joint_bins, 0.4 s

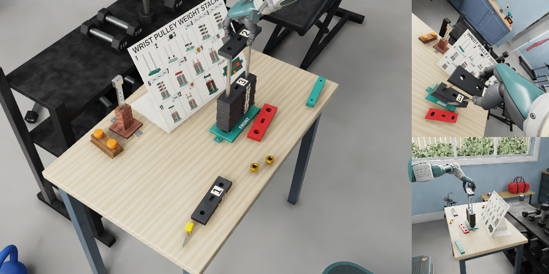R joints 105 41 -103 96 65 -68 59, 640 -135 337, 2 -10 -100, 100 1 2, 40, tips 15 21 124, 24 76 125, 7 76 126, -10 43 55, -22 41 51. Torso joints 730. Base. Camera 112 784 1108, 38 -54 -75, -82 -58 0

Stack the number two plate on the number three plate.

120 128 126 129 119 133 133 67 128 128 128 128 128 128 128 128 128 128 128 128 128 128 128 128 128 128 128
